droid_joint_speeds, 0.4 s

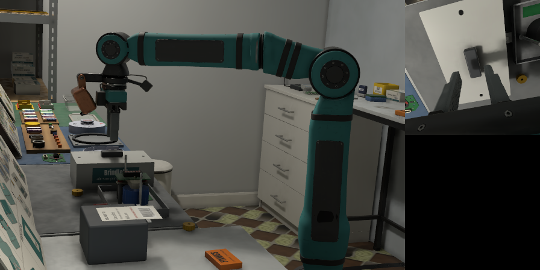R joints 20 -4 97 0 87 -26, 583 -189 129, 0 0 -100, -11 99 0, 36. Base. Camera 708 1407 465, -22 -95 -20, -98 21 6

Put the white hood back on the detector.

[0.00, 0.00, 0.03, 0.00, -0.03, 0.01, 0.68, 0.000, 0.000, 0.000]
